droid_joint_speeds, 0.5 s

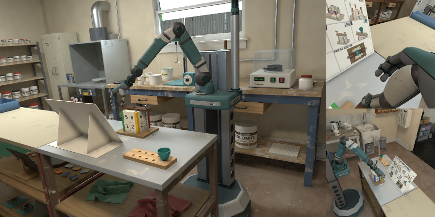R joints 46 19 116 3 35, 478 -382 993, 37 11 -92, 29 -96 0, 45, tips 20 14 125, 23 74 125, 6 73 125. Torso joints 612. Base. Camera 1557 729 1346, -79 -56 -26, -56 82 -8

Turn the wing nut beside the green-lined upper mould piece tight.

[0.03, -0.02, 0.03, -0.02, 0.03, 0.69, -0.005, 0.011, -0.006, 0.000, 0.000, 0.000, 0.000, 0.000, 0.000, 0.000, 0.000, 0.000, 0.002]
